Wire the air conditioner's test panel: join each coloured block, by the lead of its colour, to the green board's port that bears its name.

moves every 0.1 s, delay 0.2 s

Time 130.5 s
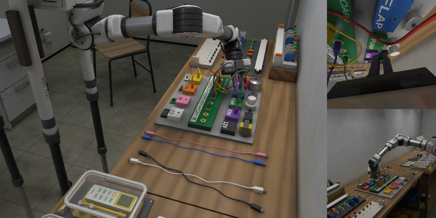C533 R574654507512576436598499518011e517574478

R500506500
R500506500
R500507500
R500510500
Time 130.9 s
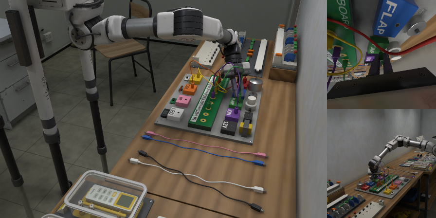C533 R574657507513576436598499518011e518576478

R500511500
R500512500
R499510500
hold
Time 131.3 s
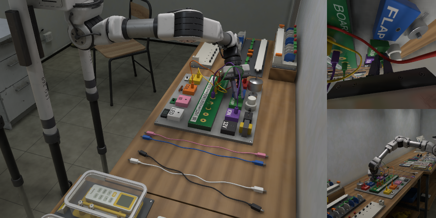C533 R574659507513575436598499518011e518578479

hold
R499505500
R500500500
R500499500
hold
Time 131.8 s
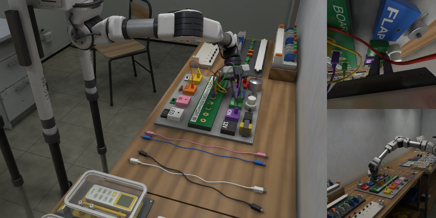C533 R574659507513575435598499518011e518578479

hold
R499499500500500500511
hold
hold
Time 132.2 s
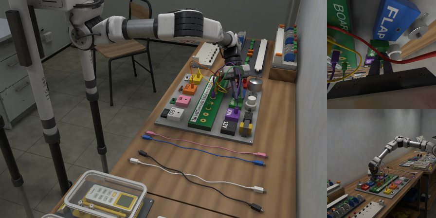C533 R574659507513576436598499518011e518577478

R500499500
R500494505
R498484513
R498474520501502500500
